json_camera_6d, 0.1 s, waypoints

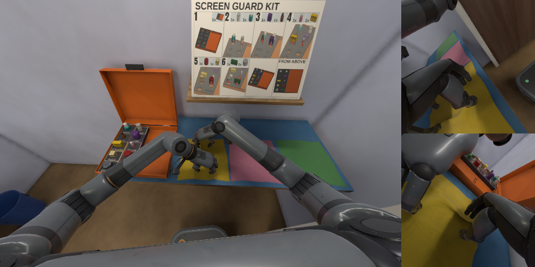R 17 62 708, 0 59 81, -100 -4 3, 40, tips 17 19 123, 26 75 125, 6 75 124, -15 76 121. L 18 169 619, 1 60 80, -100 -3 3, 40, tips 17 -18 124, 26 -75 125, 6 -75 125, -15 -75 121. Base. Head -5 50. Camera 618, 0 -64 -77
{"right": {"position": [0.017, 0.062, 0.708], "rotation": [-0.052, 0.810, -0.585, -0.999, -0.040, 0.033], "gripper": 0.040, "thumb": [0.017, 0.019, 0.123], "index": [0.026, 0.075, 0.125], "middle": [0.006, 0.075, 0.124], "ring": [-0.015, 0.076, 0.121]}, "left": {"position": [0.018, 0.169, 0.619], "rotation": [-0.046, 0.802, -0.596, -0.999, -0.031, 0.035], "gripper": 0.040, "thumb": [0.017, -0.018, 0.124], "index": [0.026, -0.075, 0.125], "middle": [0.006, -0.075, 0.125], "ring": [-0.015, -0.075, 0.121]}, "base": [0.000, 0.000, 0.000], "head": [-0.087, 0.874]}

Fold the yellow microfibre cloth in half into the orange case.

{"right": {"position": [0.018, 0.061, 0.711], "rotation": [-0.052, 0.810, -0.584, -0.999, -0.042, 0.030], "gripper": 0.040, "thumb": [0.017, 0.019, 0.123], "index": [0.026, 0.074, 0.124], "middle": [0.006, 0.075, 0.124], "ring": [-0.015, 0.077, 0.121]}, "left": {"position": [0.018, 0.170, 0.620], "rotation": [-0.046, 0.802, -0.596, -0.999, -0.031, 0.035], "gripper": 0.040, "thumb": [0.017, -0.019, 0.124], "index": [0.026, -0.075, 0.124], "middle": [0.006, -0.075, 0.125], "ring": [-0.015, -0.076, 0.121]}, "base": [0.000, 0.000, 0.001], "head": [-0.085, 0.873]}
